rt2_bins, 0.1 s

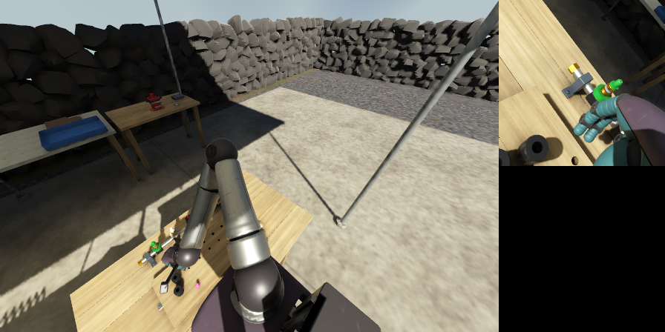R 386 135 91, -2 -2 -100, 92 38 -2, 49, tips 15 15 124, 23 78 125, 7 79 126, -10 40 66, -21 39 60. Base. Camera 0 93 887, 51 -53 -68, -72 -69 0

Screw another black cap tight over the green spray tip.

0 122 134 127 129 129 168 127 128 128 128 128 128 128 128 128 128 128 128 128 128 128 128 128 128 128
